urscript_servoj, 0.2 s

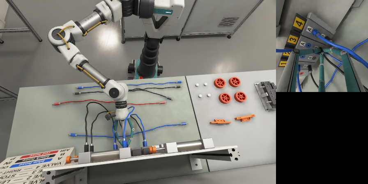R joints 94 50 -99 106 -154 47 76, 762 -143 67, 87 17 -46, -46 -8 -89, 8, tips 0 -12 196, 8 5 198, -9 4 198. Torso joints 292. Base. Camera 796 -125 904, -38 3 -93, -6 100 6
servoj([1.6348, 0.8657, -1.7246, 1.8501, -2.6919, 0.8201, 1.3301])
rq_move(244)
set_thumb([0.000, -0.012, 0.196])
set_index([0.008, 0.005, 0.198])
set_middle([-0.009, 0.004, 0.198])
set_torso([0.292])
set_base([0.000, 0.000, 0.0000])

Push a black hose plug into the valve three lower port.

servoj([1.6349, 0.8686, -1.7246, 1.8538, -2.6930, 0.8227, 1.3308])
rq_move(232)
set_thumb([0.000, -0.022, 0.199])
set_index([0.018, 0.010, 0.199])
set_middle([-0.018, 0.010, 0.199])
set_base([0.000, 0.000, 0.0002])
